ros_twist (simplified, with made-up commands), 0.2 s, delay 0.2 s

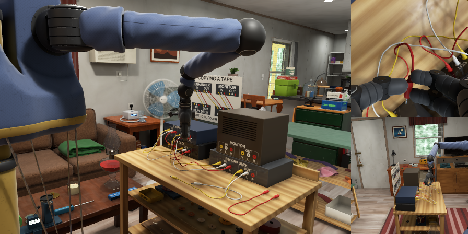R 708 -224 956, 19 11 -98, 80 57 22, 3, tips 0 -14 159, 15 11 160, -15 11 161. Base. Camera -413 -1041 1319, 77 61 -18, 62 -78 3

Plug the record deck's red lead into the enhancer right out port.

twist: {linear: {x: 0.151, y: 0.136, z: -0.003}, angular: {x: 0.29, y: -0.21, z: 1.23}}
gripper: {position: 0.000}
thumb: {thumb_x: 0.000, thumb_y: 0.000, thumb_z: 0.000}
index: {index_x: 0.000, index_y: 0.000, index_z: 0.000}
middle: {middle_x: 0.000, middle_y: 0.000, middle_z: 0.000}
cmd_vel: {linear: {x: 0.000, y: 0.000}, angular: {z: 0.00}}
